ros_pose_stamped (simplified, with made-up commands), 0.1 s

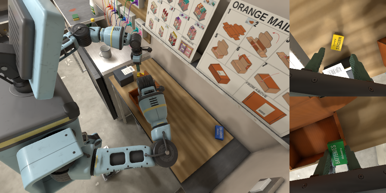R 456 -149 1002, 5 -2 -100, -18 -98 1, 33. L 614 150 994, 5 -3 -100, -69 -73 -1, 60. Base. Camera 194 -477 1713, 34 45 -83, 79 -61 -1
right_pose: {position: {x: 0.4556, y: -0.1488, z: 1.0020}, orientation: {x: 0.996, y: -0.090, z: 0.027, w: 0.006}}
right_gripper: {position: 0.0335}
left_pose: {position: {x: 0.6143, y: 0.1498, z: 0.9937}, orientation: {x: 0.928, y: -0.370, z: 0.028, w: 0.007}}
left_gripper: {position: 0.0597}
base: {forward: 0.0000, left: 0.0000, turn_left: 0.000}

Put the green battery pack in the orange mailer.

right_pose: {position: {x: 0.4613, y: -0.1265, z: 0.9919}, orientation: {x: 0.999, y: -0.046, z: 0.026, w: 0.004}}
right_gripper: {position: 0.0310}
left_pose: {position: {x: 0.6142, y: 0.1497, z: 0.9932}, orientation: {x: 0.929, y: -0.370, z: 0.028, w: 0.007}}
base: {forward: 0.0000, left: -0.0001, turn_left: 0.000}
